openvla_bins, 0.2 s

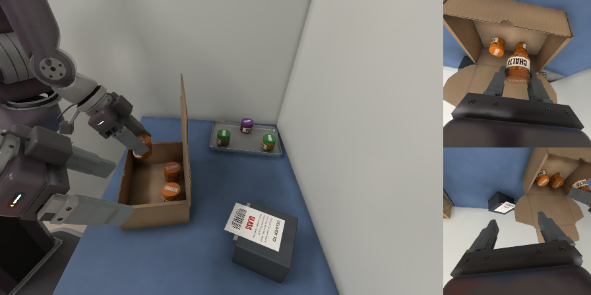R -156 59 319, 53 36 77, -53 -57 63, 84. L -193 -13 554, 52 61 60, -15 -63 77, 46. Base. Camera 497, 8 -78 -62

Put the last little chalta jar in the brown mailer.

128 128 128 128 128 128 228 130 156 107 128 127 127 98 128 128 128
